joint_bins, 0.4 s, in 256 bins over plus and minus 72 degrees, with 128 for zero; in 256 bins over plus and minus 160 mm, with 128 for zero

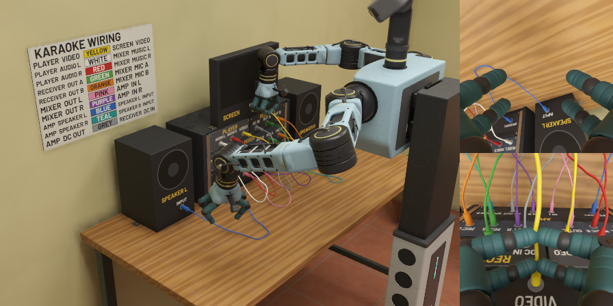R joints 91 11 -89 68 88 -89 -35, 542 -21 293, 5 0 -100, -3 100 0, 0, tips 19 -5 108, 19 6 108, -19 7 108, -19 -7 108. L joints 85 123 -106 120 93 -57 -126, 287 485 194, 26 -15 -95, 50 86 0, 58, tips 19 37 119, 19 -37 119, -19 -37 119, -19 37 119. Torso joints 813. Base. Camera -654 1480 1015, 61 -67 -41, -74 -67 -1

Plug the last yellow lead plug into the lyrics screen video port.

128 126 128 124 128 128 126 0 128 128 128 128 127 127 128 127 127 128 129 127 128 128 128 128 128 128 128 132 128 128 128 128 128 128 128 128 128 128 128 128 128 128 128 128
